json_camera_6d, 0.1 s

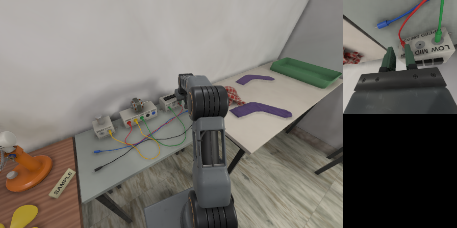R 70 -84 843, -2 47 88, -96 25 -16, 24. Base. Camera 589, 0 -73 -68
{"arm": {"position": [0.070, -0.084, 0.843], "rotation": [0.294, 0.845, -0.447, -0.955, 0.251, -0.155], "gripper": 0.024}, "base": [0.000, 0.000, 0.000]}

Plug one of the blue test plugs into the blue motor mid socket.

{"arm": {"position": [0.074, -0.089, 0.832], "rotation": [0.065, 0.948, -0.312, -0.997, 0.052, -0.049], "gripper": 0.024}, "base": [0.000, 0.000, 0.000]}
